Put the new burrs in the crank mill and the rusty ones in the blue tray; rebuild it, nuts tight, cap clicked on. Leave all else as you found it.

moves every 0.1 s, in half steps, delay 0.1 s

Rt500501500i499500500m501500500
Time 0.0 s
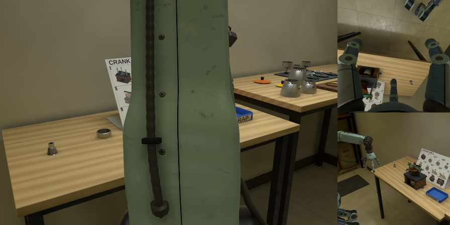C518 R518542416500600499402500481142t500418647i571541647m429541647e506466330

R500494500t500512500i490494500m510494500
R500482500
R500466500t500510499i491495499m509495499
R500450500t500507499i491495499m509495499
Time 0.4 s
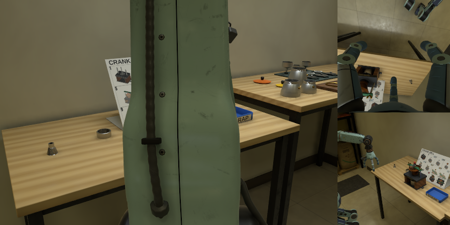C518 R518539416500600499402500481125t500429647i561535647m439535647e506466330

R500450500t500506500i490495500m510495500
R500464500t500505500i490494500m510494500
R500480500t500506500i489494500m511494500
R500492500t500507500i490494500m510494500
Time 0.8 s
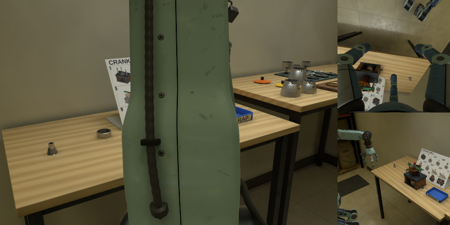C518 R518530416500600500402500481103t500437647i550529647m450529647e506465329

R500498500t500508500i490494500m510494500
Rt500508500i490494500m510494500
Rt500509500i490494500m510494500
Rt500509500i495497500m505497500
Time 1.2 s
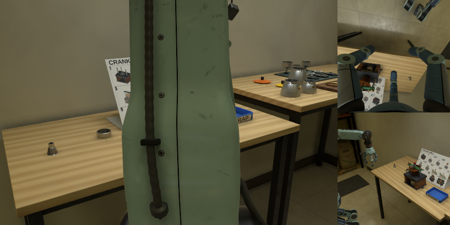C518 R518530416500600499402500481078t500446646i538522647m462522647e506465329

Rt500511500i496497500m504497500
Rt500512500i497498500m503498500
Rt500501500
Rt500514497i479488493m521488493 B501498501
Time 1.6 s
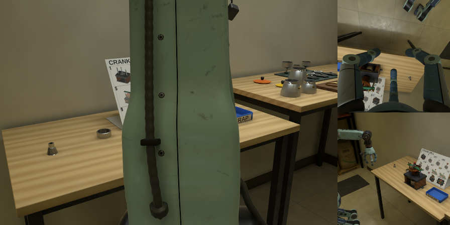C518 R518530416500600499402500481061t500460647i533519647m467519647e506465329

Rt500503500i498499500m502499500 B503495502
Rt500519496i482490493m518490493 B506492503
Rt500498502i509505503m491505503 B508489505
Rt500496501 B509486506
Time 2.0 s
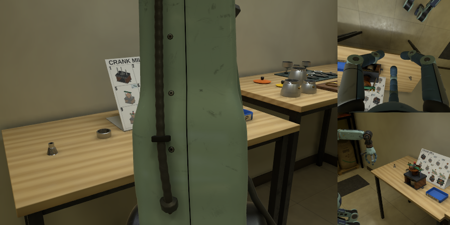C518 R520530418500600499402500480033t500472645i519511643m481511643e507465331

B511484507
B513481508
B515478510
Ri501501500m499501500 B517476511
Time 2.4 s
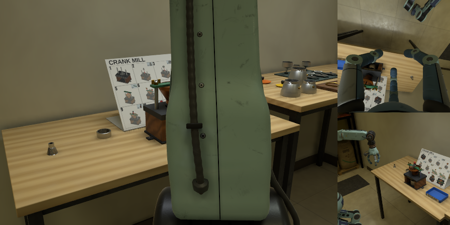C518 R523529425500600499403500478054t500464646i530517647m470517647e513465337

B519474511
B520472512
B521470513
B522467514
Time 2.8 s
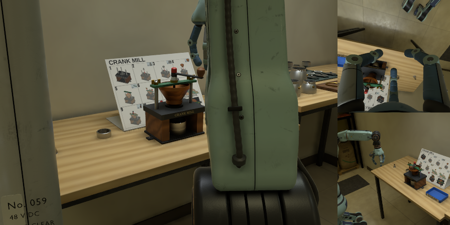C518 R529529436500600499403500474056t500464646i531518647m469518647e521465348

B523467515
B524465516
B526464516
B527462516
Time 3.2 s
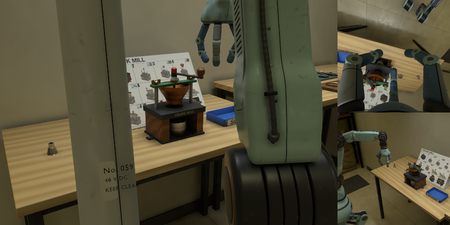C518 R536529450500600500405500470056t500464646i531518647m469518647e532465361

B527462516
B526462517
B526462517
B527461517
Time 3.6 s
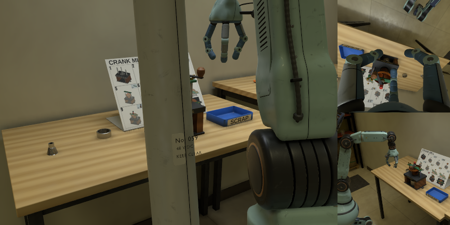C518 R543530466500600499406500465056t500464646i531518647m469518647e543465377

B528461517
B527462517
B526463517
B526463516
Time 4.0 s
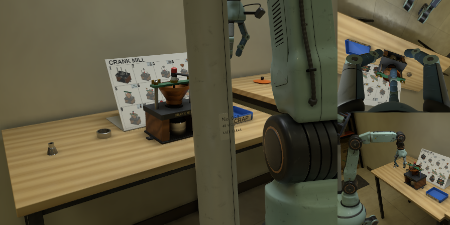C518 R549530484500600499408500460056t500464646i531518647m469518647e554465394

B525464515
B524465515
B523468515
B522469514
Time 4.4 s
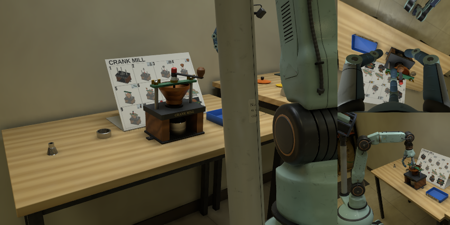C518 R554530499500600499410500456056t500464646i531518647m469518647e563465411

B520471513
B519472512
B518475511
B516476510
